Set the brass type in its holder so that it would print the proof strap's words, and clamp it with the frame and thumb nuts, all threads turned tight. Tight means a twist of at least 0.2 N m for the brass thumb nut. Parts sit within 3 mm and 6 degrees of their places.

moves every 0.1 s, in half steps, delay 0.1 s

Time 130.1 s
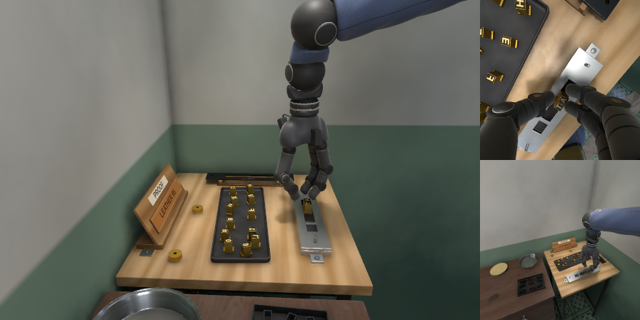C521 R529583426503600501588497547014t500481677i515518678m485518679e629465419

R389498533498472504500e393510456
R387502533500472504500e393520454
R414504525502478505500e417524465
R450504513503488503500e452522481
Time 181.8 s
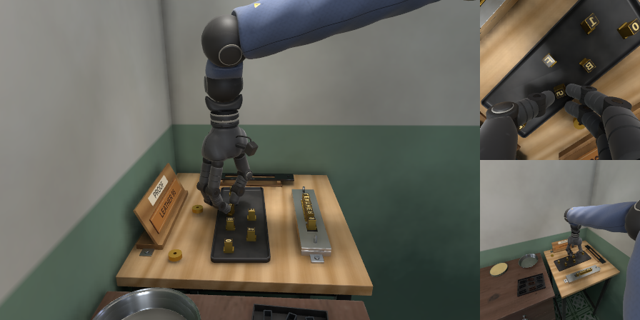C521 R489590423500600500427501432016t500480677i515518678m485519678e595474403

Rt500505500i500495500m500495500
Rt500501500i500499500m500495500
R502498496m500495500
Rm500495500
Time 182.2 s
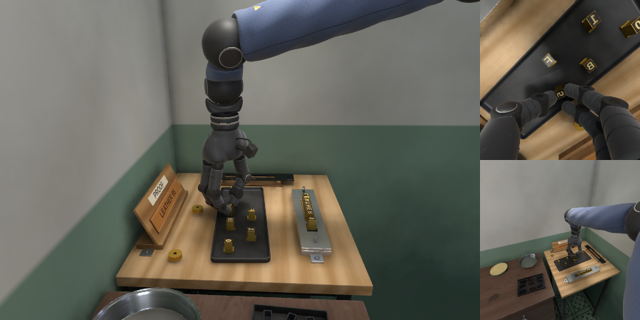C521 R489591423500600500427500431008t500484677i515516678m485513678e595474403

Rt500502499i500498499m500499500
Rt500505498i500496499m500499499
Rt500505498m500499499
R502484496i500496499
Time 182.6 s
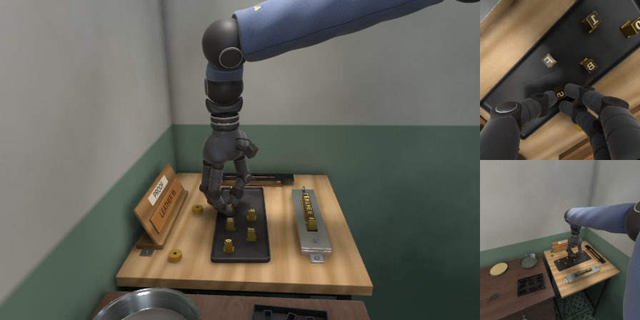C521 R489591423500600500427500432005t500485677i515516678m485509678e595474403

R502470496
R502458496i500495498
R504454495500494500500
R520464485499476502500e518470499
